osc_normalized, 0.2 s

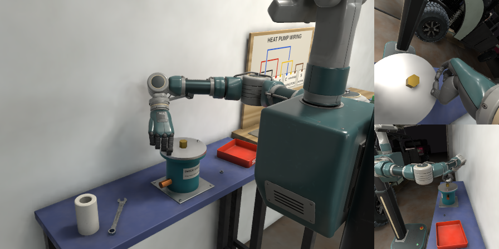R 511 0 927, 0 1 -100, -83 55 1, 1, tips 18 35 106, 20 57 108, 7 45 62, -10 43 56, -22 41 51. Camera -198 606 1407, 66 -65 -38, -69 -72 2

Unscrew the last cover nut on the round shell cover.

[-0.004, -0.005, 0.007, -0.001, -0.006, -0.055, 1.00, -0.005, -0.038, 0.014, -0.003, 0.050, 0.027, 0.000, 0.000, 0.000, 0.000, 0.000, 0.000, 0.000, 0.000, 0.000]
